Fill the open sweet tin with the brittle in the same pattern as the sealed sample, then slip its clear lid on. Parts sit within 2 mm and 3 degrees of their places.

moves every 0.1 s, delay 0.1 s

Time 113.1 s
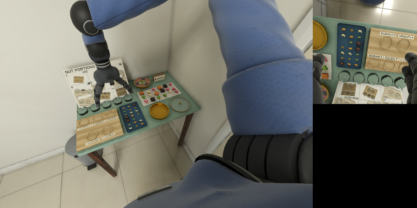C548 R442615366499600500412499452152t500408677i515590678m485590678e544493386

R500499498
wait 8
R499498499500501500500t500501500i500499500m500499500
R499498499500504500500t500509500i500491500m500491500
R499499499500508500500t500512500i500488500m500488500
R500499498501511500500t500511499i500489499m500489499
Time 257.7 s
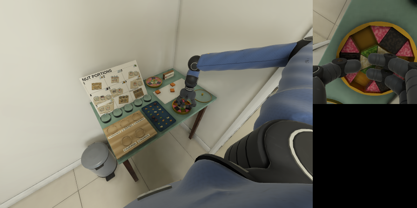C548 R553680406500600500409499541011t500481659i515515661m485514661e643554362

Rt500501500
hold
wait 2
R500494499t500492499i500507499m500507499
R499490500t500487501i500512499m500512499
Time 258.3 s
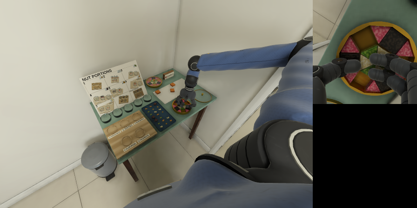C548 R553680406500600500409499541013t500482659i515517661m485517661e643554362

R497489506m500511500
R493490514500499499500t500494500i500507500
R488492525500495499500e482494516
R485494534500490500500e477493520
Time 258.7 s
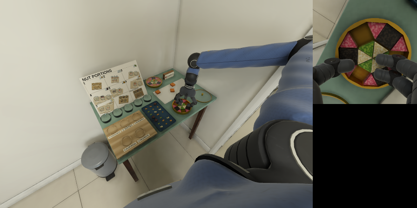C548 R551677411500600500408500540037t500469659i515529660m485529660e640552366

R482495542500485500500e470493524
R480496547500482500500
R479498550500480500500
R479497549501480500500
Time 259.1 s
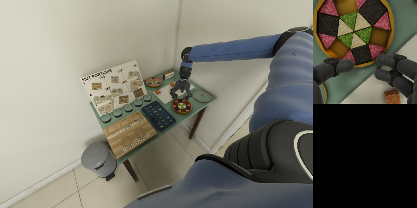C548 R545676426500600499402500522038t500469659i515529660m485529660e630550373

R481499545501483500500e463498523
R483501541501486500500e464498521
R486501534502491499500
R488502526
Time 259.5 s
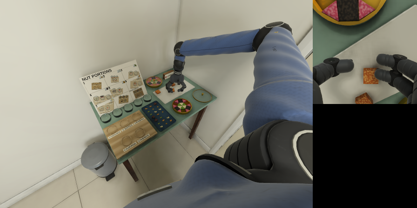C548 R537676446500600499400500496038t500469659i515529660m485529660e615548383

R493503516501499500500
R496503509
hold
hold
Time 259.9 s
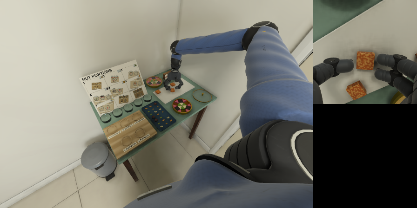C548 R533678455500600499400500492038t500469659i515529660m485529660e607549386

hold
R499504498
R499509498501500500500
R499508499
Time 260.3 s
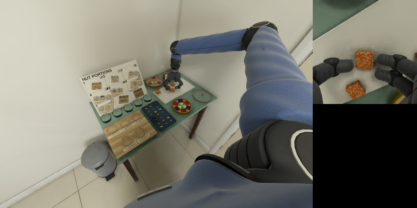C548 R533679455500600500400500493038t500469659i515529660m485529660e607550387

hold
hold
hold
hold
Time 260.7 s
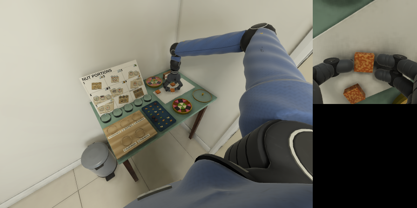C548 R533681455500600500400500493038t500469659i515529660m485529660e606551387

Rt500506500i500496500m500496500
Rt500507500i500495500m500495500
Rm500495500
Rt500499500i500495500m500495500
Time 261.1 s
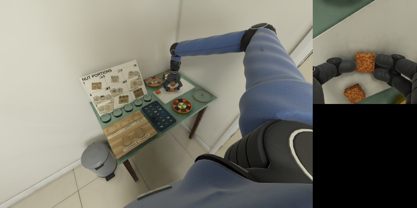C548 R533681455500600500400500493030t500474659i515526660m485526660e607551387

R500498498t500499499i500499500m500498499
Rt500501498i500499499
R500497499t500504498i500499499m500498499
R500495499
R499491499i500498500
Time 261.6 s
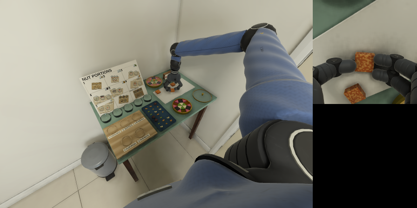C548 R533681455500600500400500493028t500474658i515524659m485524660e607551387

R500487497t500503499m500497499
R503485492500499500500t500504499i500497499
R509485484500497500500i500496499m500496499e513493493
R516487473500491500500t500505498m500495498e522494488
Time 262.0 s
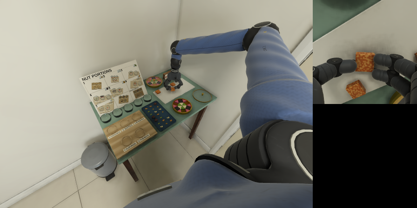C548 R533677454500600500400500492027t500474658i515524660m485524660e609549385

R523489462499485500500i500495498e532496482
R528492453499478500500t500506497m500494498e541497476
R532496447499473500500t500507497i500494498e543500472
R530498449499474500500
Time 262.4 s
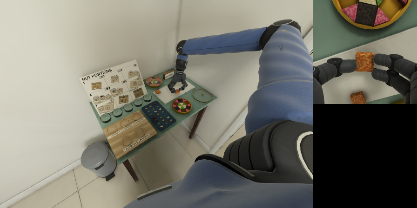C548 R543673439500600500404500471027t500474659i515524660m485524660e623546377

R528501453499478500500
R523502461499486500500t500509496i500493497m500493497
R518504469499492500500
R511505480
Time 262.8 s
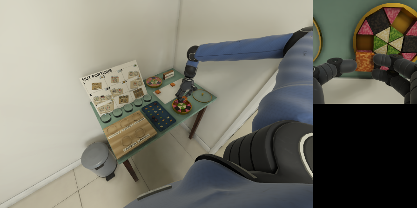C548 R555674419500600501418500442026t500474659i515524660m485523660e642549364

R506505489t500510496i500492497m500492497
hold
R500500497
hold
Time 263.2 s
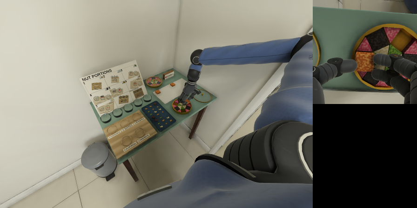C548 R558676416500600500419500441026t500475659i515523660m485523660e643550362

hold
R500499500
R500501502
R500504501
R500506500
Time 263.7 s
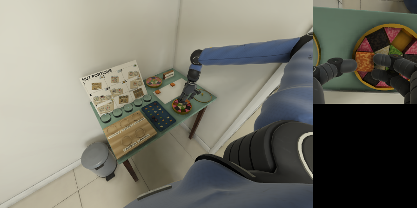C548 R558677416500600500419500441026t500475660i515523660m485523660e643550363

R500505499
R499503499
hold
hold
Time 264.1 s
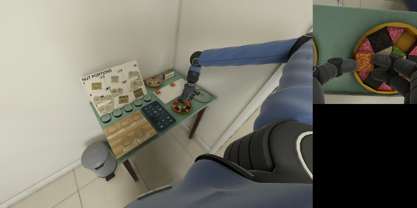C548 R558679416500600500419500441026t500475660i515523660m485523660e642551363

hold
R500499499501501500500
R500499500
hold
hold
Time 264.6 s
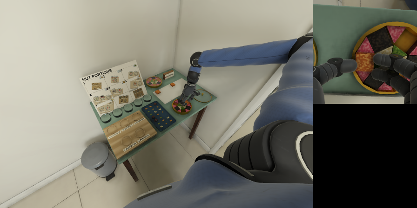C548 R558679416500600500419500442026t500475660i515523660m485523660e642551363

hold
Rt500505497i500496498m500496498
Rt500500501i500499500m500499500
Rt500498500i500502500m500502500
Rt500497500i500503500m500503500
Rt500497500i500504500m500504500
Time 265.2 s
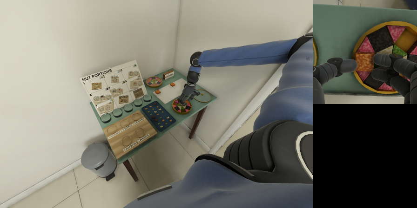C548 R558679416500600500419500442028t500474660i515524660m485524661e642551363

Rt500498500i500502500m500502500
hold
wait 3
R499494498t500497500i500503500m500503500e498496501
R498490499t500497499
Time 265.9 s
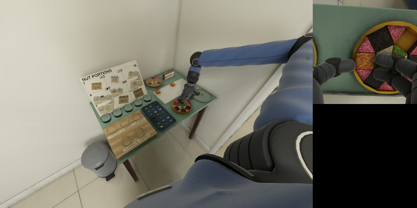C548 R558679416500600500419500442034t500471660i515527660m485527661e642551363

R492488503t500498499
R486491507
R474493514
R465495518
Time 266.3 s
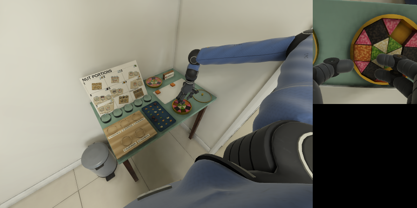C548 R554676419500600500419500442038t500469659i515530661m485529661e640549365

R457495523e459493531
R454496526
R451496527500499500500
R451497527
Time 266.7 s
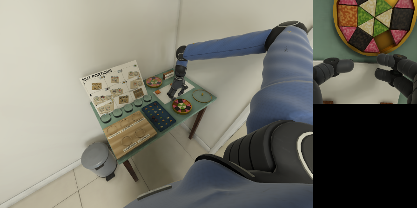C548 R536675429500600500419500442038t500469659i515530661m485530661e624547377

R451499527e449499527
R451500526501499500500
R454500525
R459501522
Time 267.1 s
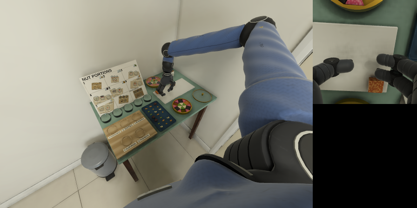C548 R515675440500600499420500441038t500469659i515530661m485530661e603545388

R466502519
R474504513
R483504508
R490503504e486502504
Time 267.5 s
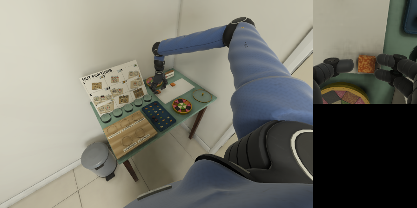C548 R502677448500600499420500441038t500469659i515530661m485530661e588547394

R496501501
hold
hold
R500503499
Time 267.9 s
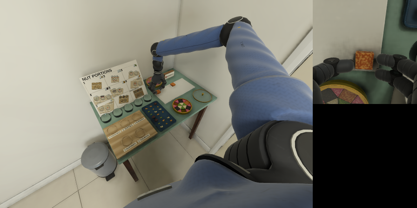C548 R501678449500600500420500441038t500469659i515530661m485530661e585547395

R500508499
R500507499
hold
hold
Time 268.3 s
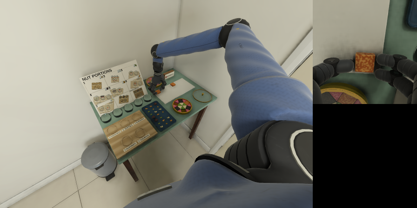C548 R501681449500600500420500441038t500469659i515530661m485530661e584548395

hold
R499499498500499500500t500507500i500494500m500494500
hold
hold
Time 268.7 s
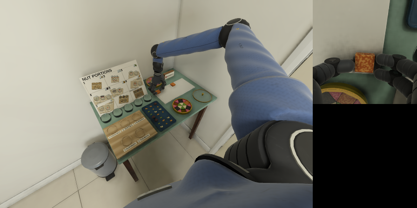C548 R501681449500600500420500440030t500473659i515526661m485526661e584549395

Rt500498499i500499499m500499499
Rt500501498i500497498m500497498
R500498499
R500497499m500497499
R500495499i500498500
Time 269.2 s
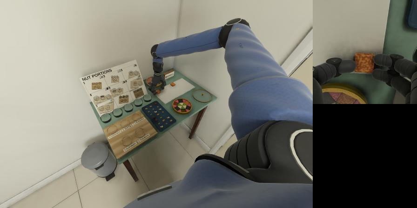C548 R501681449500600500420500440028t500473658i515524659m485524660e584549395

R500491498t500503500i500498500
R500487497t500503499i500497499m500497499
R504485494t500504499m500496499
R510486489500498500500t500505498i500496499
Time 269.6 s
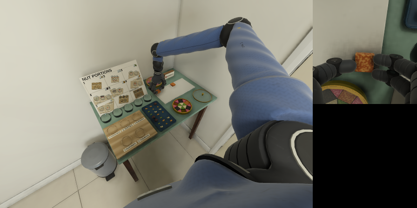C548 R501678448500600500420500440027t500474658i515524660m485523660e585547394

R518488481500494500500m500495499
R525490474500490500500t500506497i500495498
R532492467500486500500t500507497m500494498e537495486
R536494463499482500500i500494498e541495483
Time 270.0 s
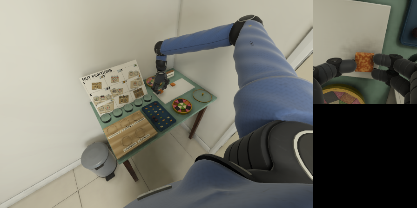C548 R508674441500600500425500434027t500474659i515523660m485523660e595545391

R537496461499479500500e541495481
R537499461499479500500t500509496i500493497m500493497
R535500463499482500500
R532501467499486499500
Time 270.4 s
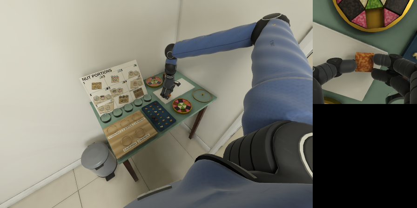C548 R523672426500600500447500415026t500474659i515523660m485523660e614542383

R526503472499491499500t500510495i500492497m500492497
R519504479500496500500
R512504486
R507503492e506501496
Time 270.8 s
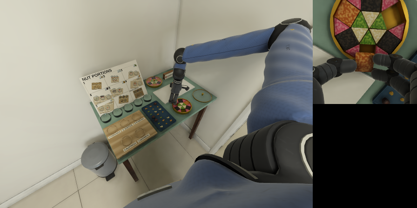C548 R535674414500600501460500408026t500474659i515523660m485523660e627545375

R503502496499500499500
hold
hold
hold
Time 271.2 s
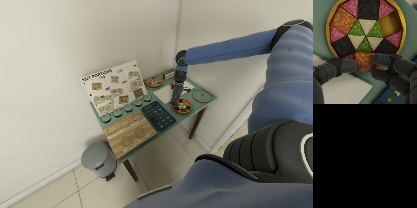C548 R537676413500600500460500408026t500474659i515523660m485523660e627545375

R498499499
R497501500500501501500
R498504500
R500506499500501500500
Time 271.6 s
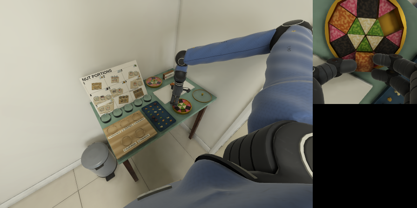C548 R536677413500600499459499409026t500474659i515523660m485523660e627545375

R500506499
R500504499
hold
hold
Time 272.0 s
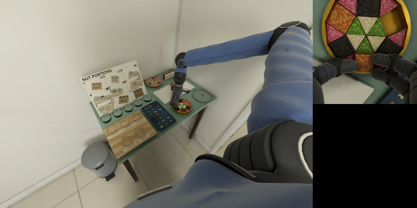C548 R536680413500600499459499409026t500474659i515523660m485523660e626547376

hold
Rt500505498i500496499m500496499
Rt500499500i500499500m500499500
R499499499t500498500i500502500m500502500
Rt500497500i500503500m500503500
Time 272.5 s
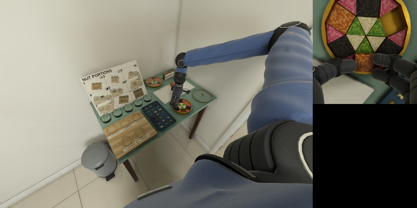C548 R536679413500600499459499409027t500474659i515523661m485523661e626547376

Rt500497500i500504500m500504500
Rt500499500
hold
Rt500501500
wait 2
R500494498t500497500i500503500m500503500
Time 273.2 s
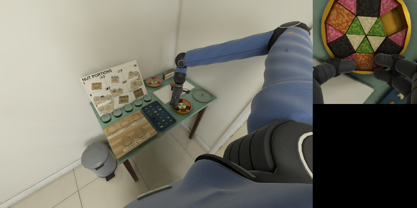C548 R536680413500600499459499409032t500472659i515527661m485527661e626547376

R500490500
R499488508
R499490518500502500500m500501499
R499492531500505500500
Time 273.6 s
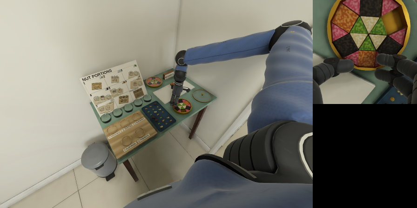C548 R536676416500600499459499409038t500469659i515529661m485529661e626546376

R499494543501510500500e482496511
R499495554501515500500
R499495560501518500500
R500497562501520499500
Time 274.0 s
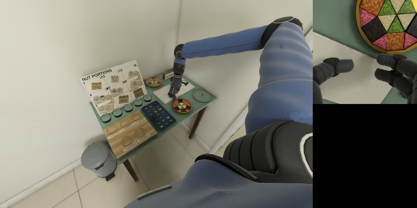C548 R536674436499600499444499417038t500469659i515530661m485529660e620544379

R499498561501520499500e465503519
R499500558501517500500e462504519
R499501553502513500500
R500503543502508499500
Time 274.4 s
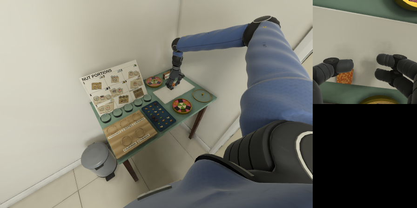C548 R536675461499600499424499435038t500469659i515530661m485529660e606545387

R500503532502504499500
R500503520
R501504510
R500502504
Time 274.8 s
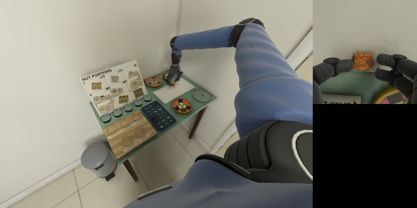C548 R536677473500600499421499439038t500469659i515530661m485529660e596547391

hold
hold
hold
R499504499500501500500
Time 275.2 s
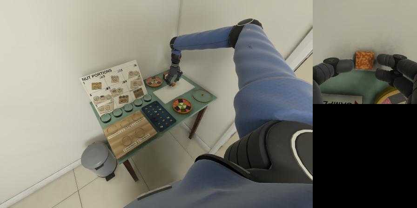C548 R536678475500600500421500439038t500469659i515530661m485529660e594548391

R499509499
R499508499
hold
hold
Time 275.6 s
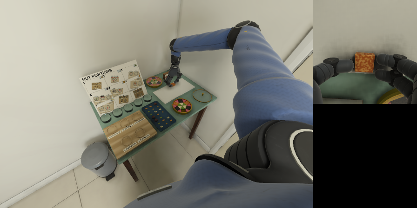C548 R535681475500600500420500440038t500469659i515530661m485529660e593550392

R500497498
hold
hold
Rt500506500i500494499m500495500
hold
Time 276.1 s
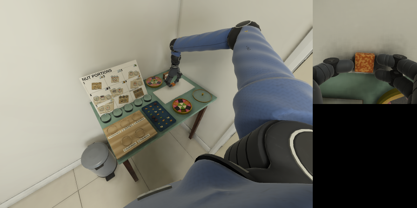C548 R535681475500600500420500440038t500469659i515530661m485529660e594550392

hold
Rt500503500i500495500m500495500
Rt500497500i500500501m500495500
Rt500499499i500499500m500499500
